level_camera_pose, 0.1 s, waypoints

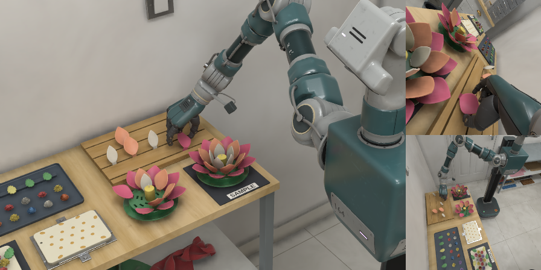R -112 997 1425, -17 96 21, -85 -3 -53, 34, tips 15 12 124, 15 80 125, 6 43 74, -10 40 66, -22 39 60. Base. Camera 1035, -3 57 82, 100 5 0
R472749606483596521415497447034t500500500i500500500m500500500r500500500l500500500 B500500500

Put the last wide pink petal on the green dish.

R471749606483596521414496448034m500500499l500501499
